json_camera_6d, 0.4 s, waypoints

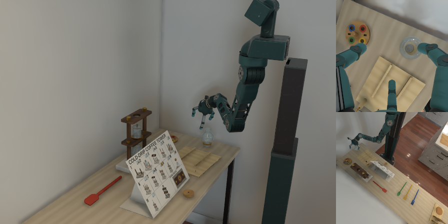R 216 53 2426, -16 69 70, 79 51 -33, 112, tips 0 -64 153, 55 32 153, -56 32 153. Base. Camera 1094, 3 -94 -35
{"arm": {"position": [0.216, 0.053, 2.426], "rotation": [0.588, -0.504, 0.633, 0.793, 0.514, -0.326], "gripper": 0.112, "thumb": [0.000, -0.064, 0.153], "index": [0.055, 0.032, 0.153], "middle": [-0.056, 0.032, 0.153]}, "base": [0.000, 0.000, 0.000]}

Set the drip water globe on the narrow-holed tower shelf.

{"arm": {"position": [0.262, 0.058, 2.459], "rotation": [0.633, -0.495, 0.596, 0.765, 0.518, -0.383], "gripper": 0.112, "thumb": [0.000, -0.064, 0.153], "index": [0.056, 0.032, 0.153], "middle": [-0.056, 0.032, 0.153]}, "base": [0.000, 0.000, 0.000]}
